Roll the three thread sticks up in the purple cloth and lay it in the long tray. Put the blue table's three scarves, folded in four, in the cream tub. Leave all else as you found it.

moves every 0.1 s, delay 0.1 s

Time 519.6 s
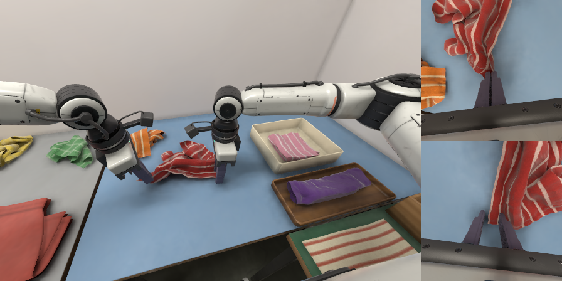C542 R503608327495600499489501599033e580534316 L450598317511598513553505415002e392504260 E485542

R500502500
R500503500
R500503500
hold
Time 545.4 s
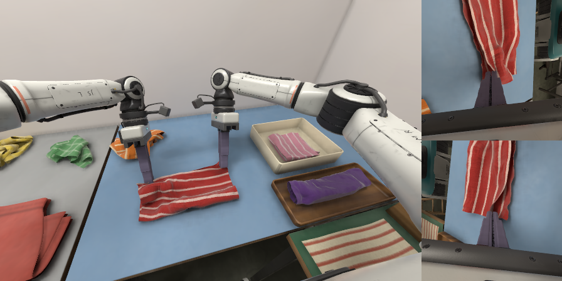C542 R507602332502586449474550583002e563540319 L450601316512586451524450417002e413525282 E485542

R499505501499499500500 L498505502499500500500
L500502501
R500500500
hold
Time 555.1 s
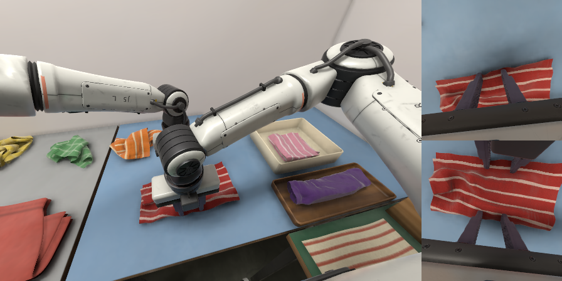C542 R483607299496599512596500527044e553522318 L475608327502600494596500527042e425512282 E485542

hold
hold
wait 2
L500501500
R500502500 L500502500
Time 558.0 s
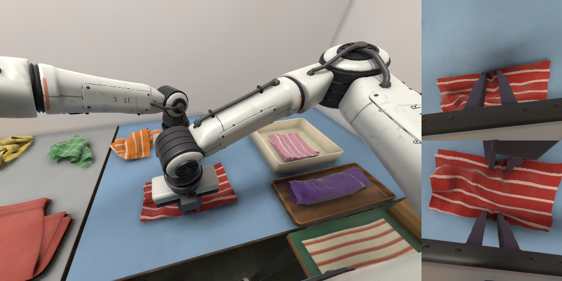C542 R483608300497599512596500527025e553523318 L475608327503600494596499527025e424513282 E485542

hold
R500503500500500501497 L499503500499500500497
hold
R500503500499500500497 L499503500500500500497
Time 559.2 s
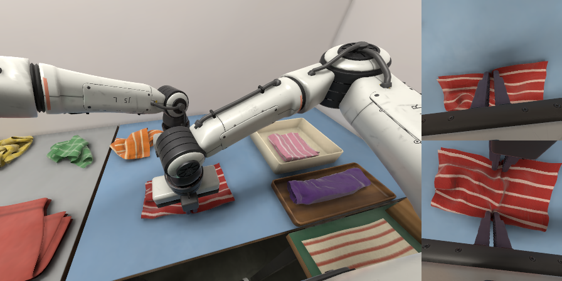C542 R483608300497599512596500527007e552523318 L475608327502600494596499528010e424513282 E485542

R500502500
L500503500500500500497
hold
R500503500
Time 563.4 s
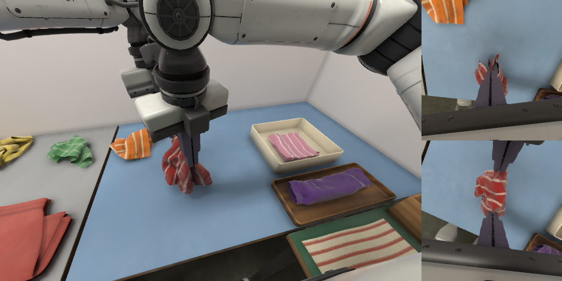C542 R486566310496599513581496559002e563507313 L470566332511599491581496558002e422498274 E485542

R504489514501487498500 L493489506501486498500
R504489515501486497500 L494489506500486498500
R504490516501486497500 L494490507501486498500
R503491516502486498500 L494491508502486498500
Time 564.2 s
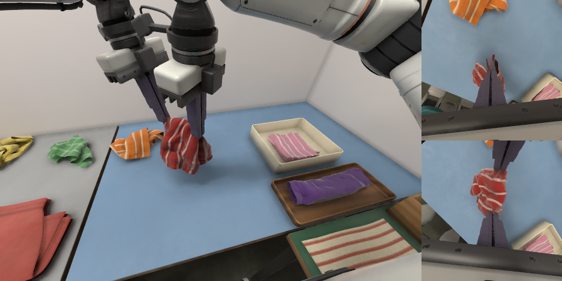C542 R489558325497599516549488586002e564508313 L465558339519598503549488586002e417495270 E485542

R501497524505486498500 L498497510505487498500
R502497523504487498500 L498497511504487498500
R501498523504487498500 L497497511504488498500
R501498524504486499500 L497497510505488498500
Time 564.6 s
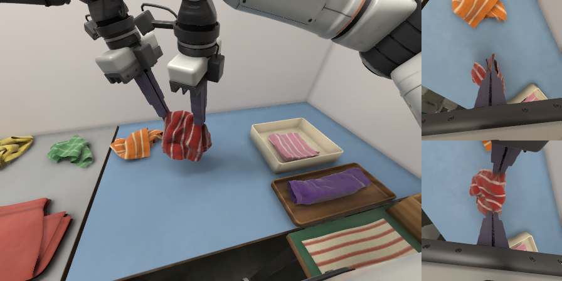C542 R489556336496598521529481594002e565509314 L464557344520597513531481593002e416492268 E485542

R501497524505486499500 L497497510505487498500
R502496523505487498500 L498497510504487498500
R501497523504487498500 L498497510504488498500
R500498524504486498500 L497498511505488498500
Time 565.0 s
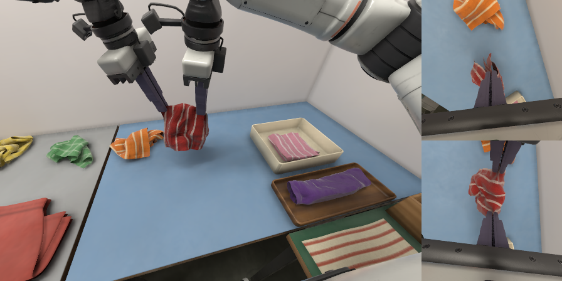C542 R490555346493596527508474596002e565510314 L463555348520595524511474596002e415489265 E485542

R500498525505486499500 L497497513505487499500
R499498526505487500500 L498497514505487499500
R497498530505487500500e499502501 L500499517505488501500
R495500532505486500500e498503501 L500500520504488502500
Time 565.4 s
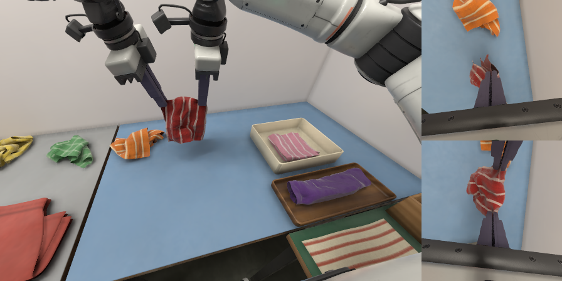C542 R489554358488594531488468594002e565512315 L461554354516593534492466594002e418487265 E485542

R494500533505486501500e497505502 L500500521504487502500e515504508
R494500534505487502500 L501500521505487502500
R494500533506487501500 L500500521505487502500
R495500533506486501500 L500500521505487502500
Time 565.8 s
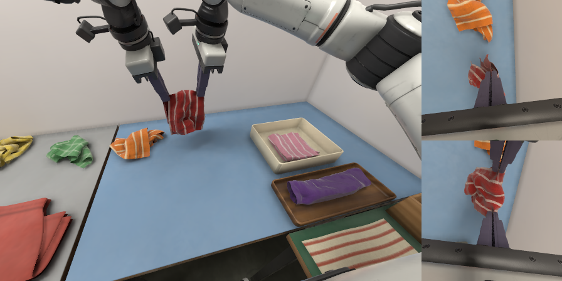C542 R487554373480592534469461587002e563515316 L462554364505590542475460588002e426488268 E485542

R494500533505486502500 L501500521505488502500
R494500533505486502500 L500500521505488503500e521509510
R494500533506486501500 L500500521505487503500e519514512
R494499533506487501500 L500500520505487502500e519517513
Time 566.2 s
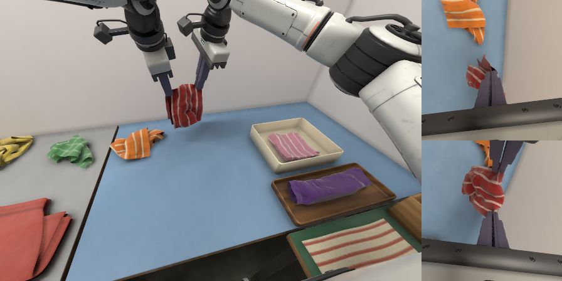C542 R485554386472589535454456577002e559517317 L461554372494588548463454580002e433491272 E485542

R494499529505488501500 L500500518505489502500e517516511
R495499525504490501500 L500500516504491502500e516517511
R497499519504493501500 L500499512503493501500e513515509
R498500513503495500500 L500500508502495501500e510511505
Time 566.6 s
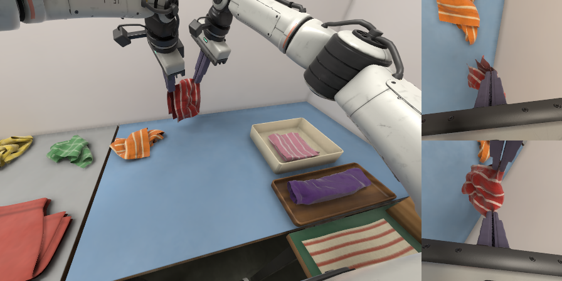C542 R482554400464586535441450563002e545519316 L462554381482584551450447569002e443500278 E485542

R499500507
R499499502501499500500 L500500501501499500500
hold
hold
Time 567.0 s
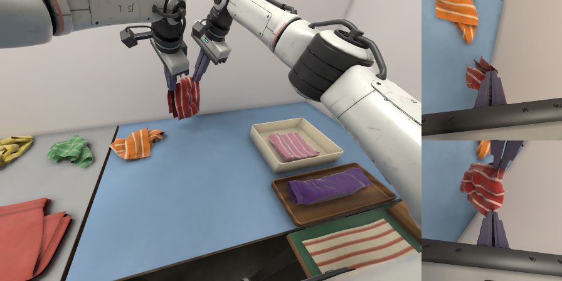C542 R481554402462586535439448560002e542518316 L462554382480583552448446566002e444501279 E485542

hold
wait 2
B500500499
B500500492
B500500479
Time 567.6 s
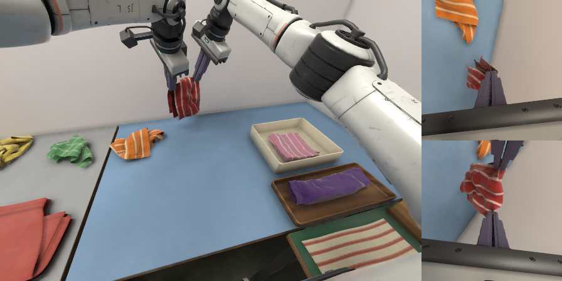C542 R482554402462586535439448560002e542518316 L461554382480583552448446566002e444501279 E485542

R501500501 L502500500 B500500465
R502500501 B500500453
B500500443
R502500500 L501500500 B500500435
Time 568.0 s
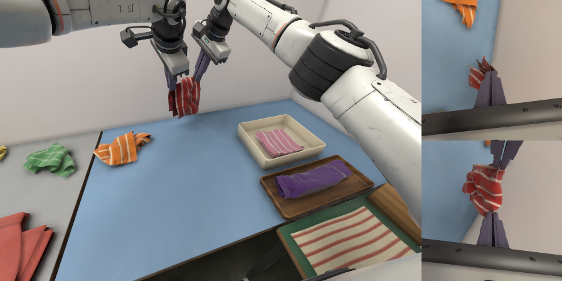C542 R482554402462586535439448560002e542518316 L462554382480583552448446566002e444502279 E485542

B500500431
B500500429
L500499501 B500500430
L500499501500501500500 B500500433
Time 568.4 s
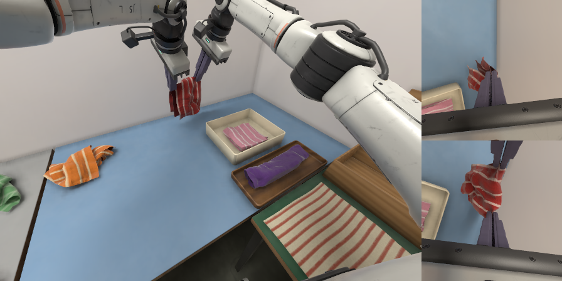C542 R482554403462586535439448560002e543519316 L462554382480583552448446566002e444502279 E485542

B500500440
B500500449
L499500499 B500500460
R499500499 B500500473
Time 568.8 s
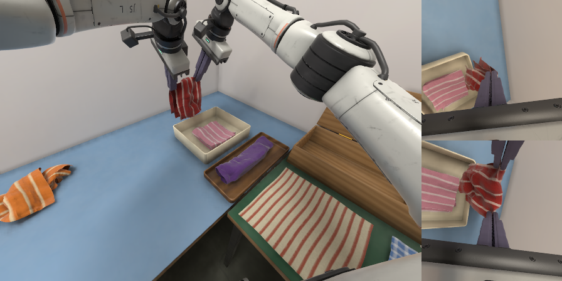C542 R482554403462585535439448560002e544519315 L462554382480583552448446566002e445502279 E485542

R498500499 B500500487
R498500500 L498500500
R498500500 L498500500
hold
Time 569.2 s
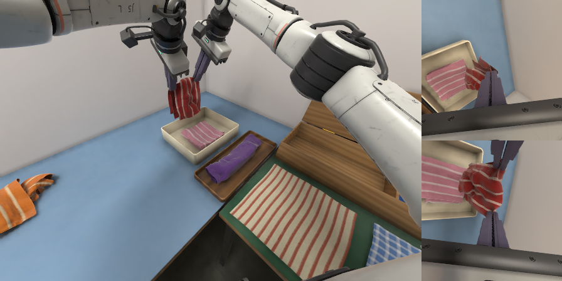C542 R482554402462586535439448560002e542519316 L462554382480583552448446566002e444501278 E485542

hold
hold
hold
hold
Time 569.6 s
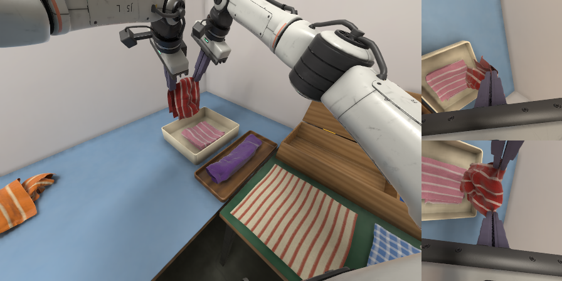C542 R481554402462586535439448560002e542518316 L462554382480583552448446566002e444501279 E485542

hold
hold
hold
R499503501 L499503501
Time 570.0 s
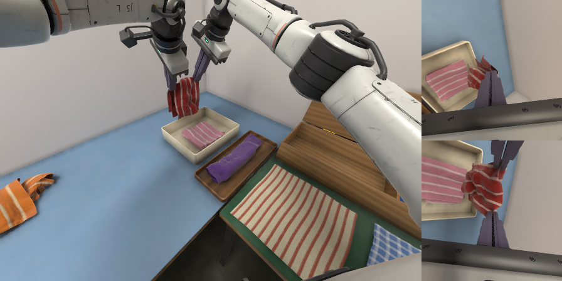C542 R481554402462586535439448560002e542518316 L462554382480583552448446566002e444501279 E485542

R498506503501500501500 L498506503501500502500
R496510506502500502500 L496510505502501503500e495507505
R496513507502500502500 L496513506502501503500e493511506
R495516507501500502500 L494515507502501503500e494510505
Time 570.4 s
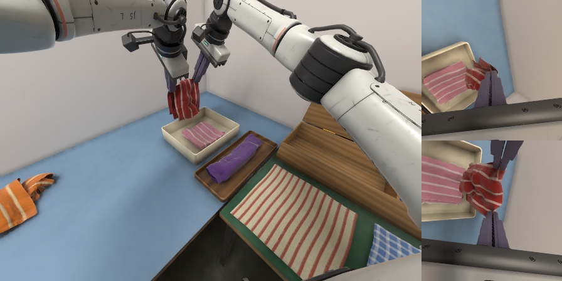C542 R480558404461584537440446559002e543521317 L460557384478582554450443566002e442504280 E485542

R495517507502500503500 L495518506501501504500
R495519506 L496520505501502503500
R497520505501500501500 L497520505501502503500
R496518503501500501500 L496518504501502503500e494512505
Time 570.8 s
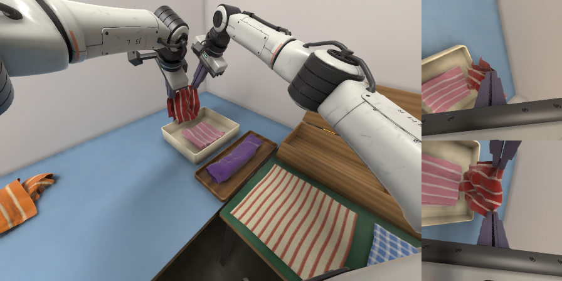C542 R478565407458582538441443558002e544525318 L458565386476580555454440566002e441507281 E485542

R497516503501500501500 L497515503
R498512502501500501500 L497512502500501501500
R498508501501500501500 L498508501500501501500
L500504500
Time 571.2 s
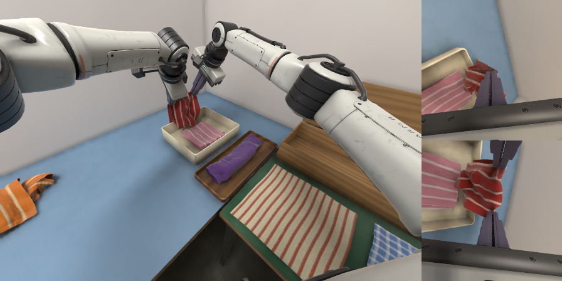C542 R477572408457581540442441557002e546530318 L457572387475578557458438566002e439512283 E485542

hold
hold
hold
hold
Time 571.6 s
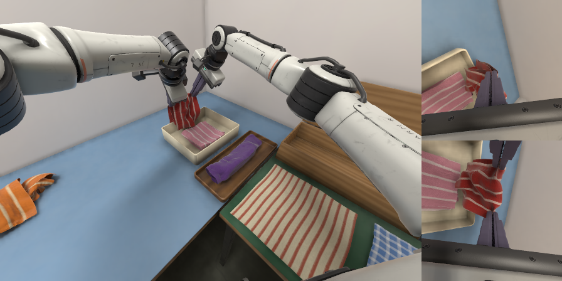C542 R477573408457581540442441557002e546531319 L457573387474578557458438566002e439512283 E485542

hold
hold
hold
hold
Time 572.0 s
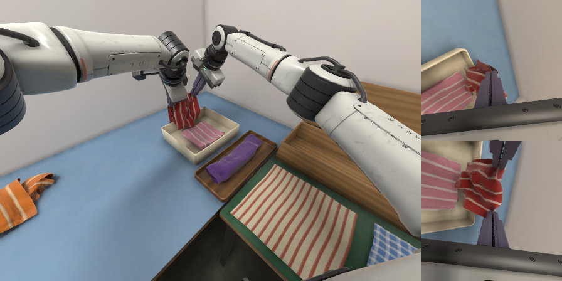C542 R477573408457581540442441557002e546530319 L457573387475578557458438566002e439512283 E485542

hold
hold
hold
hold
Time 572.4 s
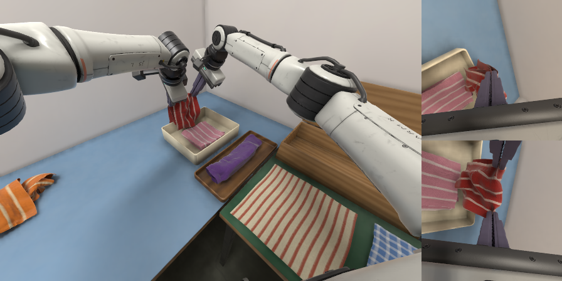C542 R477572408457581540442441557002e546530319 L457573387475578557458438566002e439512283 E485542

hold
hold
hold
R502501498 L502501498499501500500
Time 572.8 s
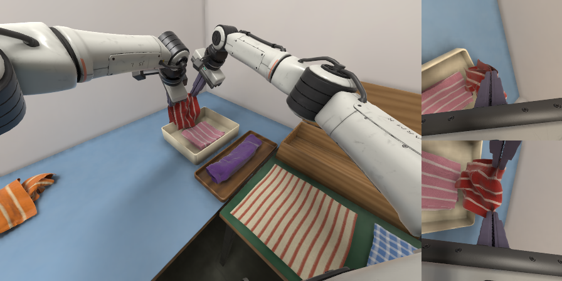C542 R477572408457581540442441557002e546530319 L457573387475578557458438566002e439512283 E485542

R505503496 L504502496498501499500
R508504493 L507503493496502498500
R510505490499500499500 L511505490495502497500
R514505486498500498500 L514506486494502496500
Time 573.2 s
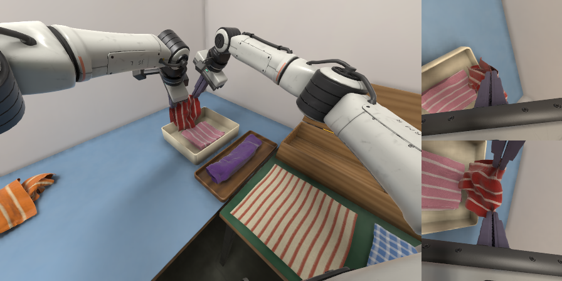C542 R479574406457581540442441557002e552532319 L459574385478581554458442570002e439512283 E485542

R517506483497500498500 L517505483494502495500
R519506482497500498500e528499498 L518505482494501495500
R519507481496500497500 L518507481494501495500
R519508481496500496500 L518508481495501495500
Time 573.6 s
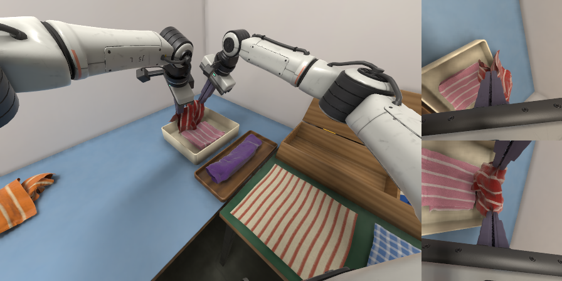C542 R488576397461584536440446559002e566532319 L468576377486588546456453576002e437510283 E485542

R518509482496500496500 L518509482495501495500
R517511483496500497500 L518511483495501496500
R517513483497499497500 L517513483496500496500
R517515483496499496500 L517515483496500496500
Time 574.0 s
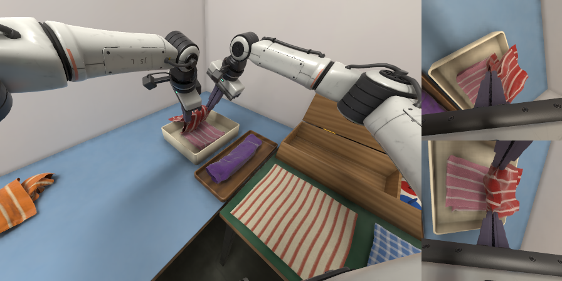C542 R495580390464588533438452562002e572532318 L475580370491591541454460579002e437510282 E485542

R515515485496500496500 L515515485496501496500
R513515487496500496500 L513515487497501497500
R511513489496500496500 L511513489498501498500
R508510492497500497500 L508510492498501498500
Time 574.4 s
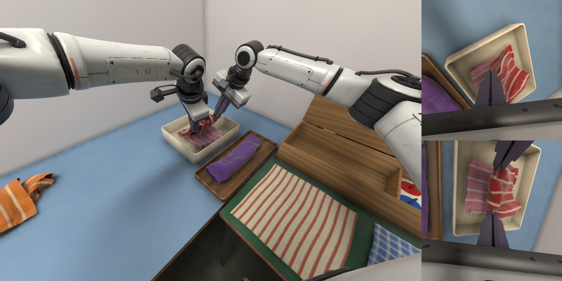C542 R502588383470592527435460564002e579535316 L482588363497593536453467582002e436511283 E485542

R506507494497500498500 L506507494
R503504497 L503504497
hold
hold
